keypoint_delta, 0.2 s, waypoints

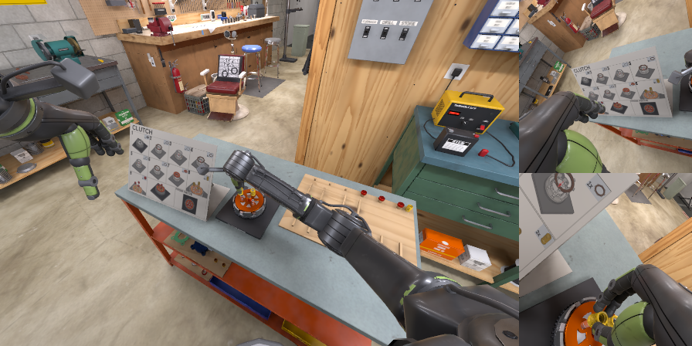R -69 518 486, -1 100 0, -4 0 100, 11, tips 15 33 124, 24 57 125, 6 60 125, -10 43 56, -22 42 51. L -277 230 264, 1 100 0, 22 0 -97, 96, tips 15 12 123, 21 -106 124, 4 -106 125, -13 -107 122, -28 -104 102. Base. Camera 656, 0 67 74, 100 0 0

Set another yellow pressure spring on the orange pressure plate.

R495509500509500511510500490t500507498i499497499m500496498r500500500l500500500 B500500500
